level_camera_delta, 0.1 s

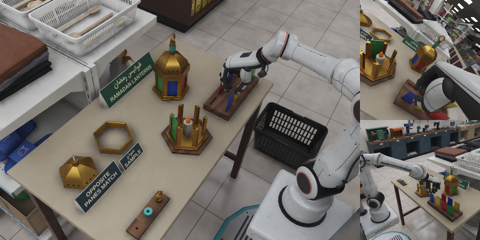R 256 916 977, 0 100 0, -83 0 56, 14, tips 22 49 176, 34 84 178, 9 84 178, -14 57 94, -30 55 84. Base. Camera 1059, 4 75 66, 100 -5 0

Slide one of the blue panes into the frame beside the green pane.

R500508500500500500499t500500500r500500500l500500500 B500500500
